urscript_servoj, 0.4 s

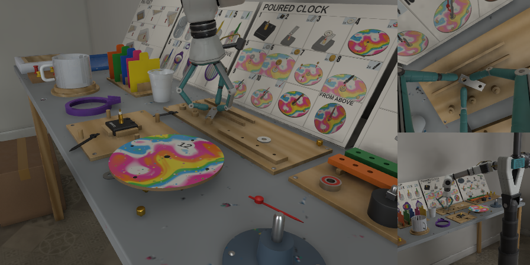R joints 78 0 -102 44 -99 66 20, 663 92 0, 18 -1 -98, -86 -48 -15, 30, tips 0 -22 168, 18 11 167, -18 10 168. Torso joints 425. Camera 178 -519 284, 53 75 -39, 82 -58 0
servoj([1.3608, -0.0081, -1.7819, 0.7659, -1.7294, 1.1564, 0.3495])
rq_move(212)
set_thumb([0.000, -0.022, 0.168])
set_index([0.018, 0.011, 0.167])
set_middle([-0.018, 0.010, 0.168])
set_torso([0.425])

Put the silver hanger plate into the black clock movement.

servoj([1.3473, -0.0143, -1.7840, 0.7474, -1.7323, 1.1456, 0.3403])
rq_move(211)
set_index([0.018, 0.011, 0.168])
set_middle([-0.019, 0.010, 0.168])
